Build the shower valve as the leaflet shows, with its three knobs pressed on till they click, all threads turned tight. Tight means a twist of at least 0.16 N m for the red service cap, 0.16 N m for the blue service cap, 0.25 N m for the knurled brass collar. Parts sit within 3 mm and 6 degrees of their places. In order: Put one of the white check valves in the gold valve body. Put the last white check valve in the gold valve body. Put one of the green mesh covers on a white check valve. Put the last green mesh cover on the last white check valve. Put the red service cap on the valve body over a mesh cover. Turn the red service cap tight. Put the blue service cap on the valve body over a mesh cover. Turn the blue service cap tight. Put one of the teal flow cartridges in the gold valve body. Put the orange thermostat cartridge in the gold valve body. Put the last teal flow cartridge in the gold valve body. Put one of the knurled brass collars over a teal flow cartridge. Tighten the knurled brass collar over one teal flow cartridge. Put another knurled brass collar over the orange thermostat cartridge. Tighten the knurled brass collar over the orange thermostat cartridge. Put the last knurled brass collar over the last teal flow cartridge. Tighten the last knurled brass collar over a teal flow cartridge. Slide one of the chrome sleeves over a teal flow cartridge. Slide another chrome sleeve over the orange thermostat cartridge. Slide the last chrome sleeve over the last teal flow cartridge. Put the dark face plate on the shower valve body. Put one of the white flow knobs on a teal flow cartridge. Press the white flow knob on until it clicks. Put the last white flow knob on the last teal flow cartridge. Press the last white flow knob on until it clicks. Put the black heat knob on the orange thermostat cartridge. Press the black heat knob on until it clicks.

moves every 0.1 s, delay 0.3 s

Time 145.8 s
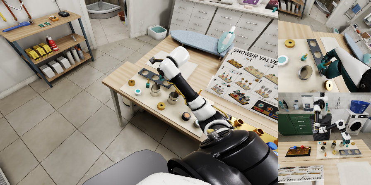C551 R537623381500600500495500600017t515531624i523562625m506564625r490542556l478542551e578612296

B500500443
B500500436
B500500428
B500500424
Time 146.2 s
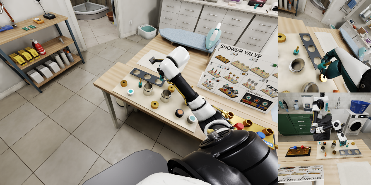C551 R537623381500600500495500600017t515531624i523562625m506564625r490542556l478542551e579612295

B500500418
B500500416
B500500416
B500500416
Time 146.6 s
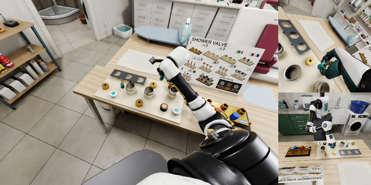C551 R537623381500600500494500600017t515531624i523562625m506564625r490542556l478542551e579612294

B500500417
B500500421
Rt500515495 B500500427
B500500432
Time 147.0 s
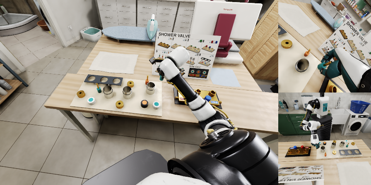C551 R537623381500600500494500600017t515532624i523562625m506564625r490542556l478542551e579611294

B500500440
B500500448
B500500458
B500500469
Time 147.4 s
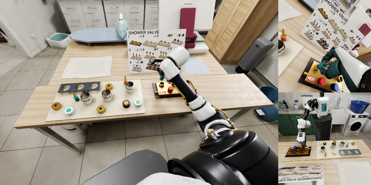C551 R537623381500600500494500600017t515532624i523562625m506564625r490542556l478542551e579611295

B500500479
hold
hold
hold
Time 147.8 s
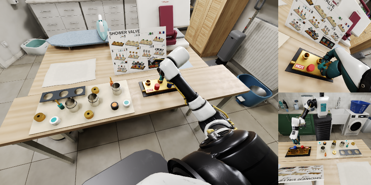C551 R537623381500600500494500600017t514532624i523562625m506564625r490542556l478542551e578612296

R504500504 B500500499
R510501509500499500500
R519504517
R525506524500498500500
